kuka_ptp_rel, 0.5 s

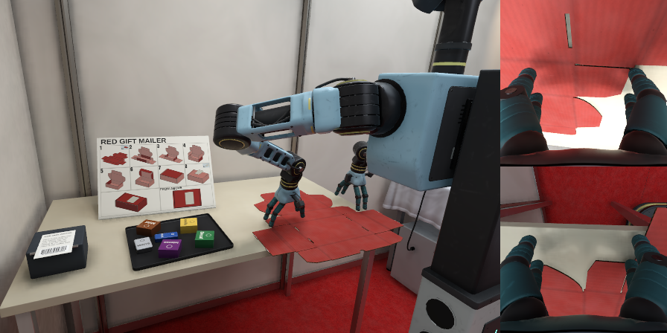R joints 86 42 -121 95 -104 53 60, 482 -211 806, 12 0 -99, -99 0 -12, 112, tips 19 -66 131, 19 67 131, -19 67 131, -19 -66 131. L joints 75 46 -111 111 -127 56 169, 434 143 809, 24 -10 -97, 2 99 -10, 112, tips 19 63 132, 19 -66 131, -19 -66 131, -19 66 131. Torso joints 740. Base. Camera -376 666 1273, 87 -40 -28, -41 -91 4

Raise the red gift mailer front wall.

R: PTP_REL {A1 -0.85, A2 -9.95, A3 2.63, A4 2.94, A5 1.08, A6 5.72, A7 11.76}
R: SET_index({index_x 0.0, index_y -0.8, index_z 0.4})
R: SET_middle({middle_x 0.0, middle_y -1.0, middle_z 0.2})
L: PTP_REL {A1 6.18, A2 0.60, A3 -9.47, A4 15.26, A5 -2.92, A6 4.68, A7 -27.28}
L: SET_thumb({thumb_x -0.6, thumb_y 3.1, thumb_z -1.2})
